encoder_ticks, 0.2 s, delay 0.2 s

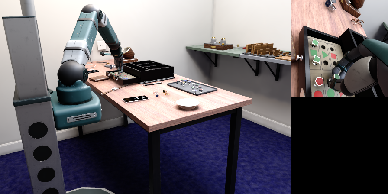R joints -55 43 81 16 0, 448 579 58, 3 5 -100, 58 82 5, 9, tips 15 35 124, 21 60 125, 4 59 125. Torso joints 469. Base. Camera -80 -1011 419, 39 87 -31, 91 -42 -3
1423,2532,2975,2229,2051,9,15,35,124,21,60,125,4,59,125,469,0,0,2048

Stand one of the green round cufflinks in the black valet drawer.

1423,2535,2985,2215,2051,0,15,41,123,21,56,123,5,55,123,469,0,0,2048
